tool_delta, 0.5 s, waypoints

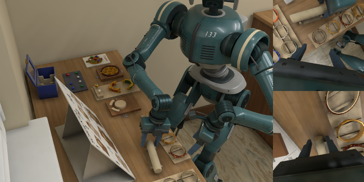R 47 974 944, -20 98 -4, 96 21 19, 48. L 215 924 890, -40 90 14, 36 1 93, 78. Base. Camera 1007, 0 60 80, 100 1 0

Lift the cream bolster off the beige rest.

R500500502501500500453 L500500499 B500500500
